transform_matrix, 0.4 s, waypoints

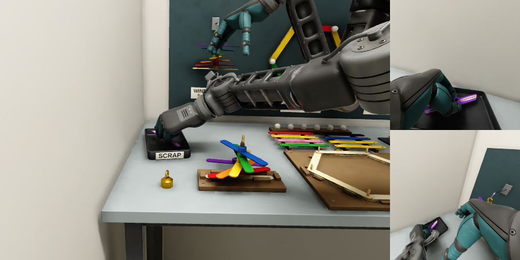R 465 -158 268, 29 26 -92, 67 -74 0, 96, tips 15 -12 123, 21 106 124, 4 106 125, -13 107 122. L 626 -127 38, 31 -59 -74, -88 -47 1, 4, tips 15 -34 124, 15 -61 125, 7 -45 63, -10 -43 56. Camera 571 639 300, -3 -95 -31, -100 2 3
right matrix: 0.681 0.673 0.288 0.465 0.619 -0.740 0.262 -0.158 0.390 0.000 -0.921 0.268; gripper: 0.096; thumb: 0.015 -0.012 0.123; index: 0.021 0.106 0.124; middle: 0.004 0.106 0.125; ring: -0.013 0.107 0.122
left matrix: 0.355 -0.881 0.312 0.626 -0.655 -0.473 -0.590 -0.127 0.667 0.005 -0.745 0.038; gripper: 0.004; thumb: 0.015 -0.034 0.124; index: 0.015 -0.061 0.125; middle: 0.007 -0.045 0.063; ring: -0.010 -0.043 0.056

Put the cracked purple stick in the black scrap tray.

right matrix: 0.681 0.673 0.288 0.466 0.620 -0.740 0.262 -0.158 0.390 0.000 -0.921 0.268
left matrix: 0.361 -0.878 0.315 0.625 -0.652 -0.479 -0.588 -0.126 0.667 0.007 -0.745 0.018; gripper: 0.000; thumb: 0.015 -0.036 0.123; index: 0.015 -0.059 0.124; ring: -0.010 -0.042 0.056
